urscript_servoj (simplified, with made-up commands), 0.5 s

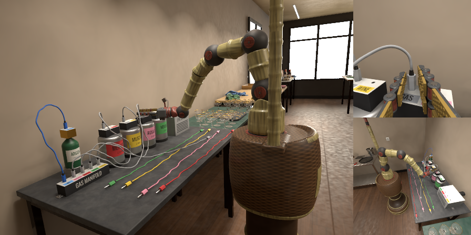R joints 16 14 75 58 140 64 21, 816 -55 994, 94 33 0, 33 -94 0, 24. Torso joints 209. Base. Camera -141 1105 1265, 50 -84 -21, -87 -50 -6
servoj([0.2766, 0.2444, 1.3007, 1.0150, 2.4378, 1.1094, 0.3612])
rq_move(209)
set_torso([0.209])
set_base([0.000, 0.000, 0.0000])

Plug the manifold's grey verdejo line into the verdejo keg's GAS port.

servoj([0.2772, 0.2162, 1.3535, 0.9715, 2.4316, 1.0957, 0.3756])
set_base([0.000, 0.000, -0.0001])
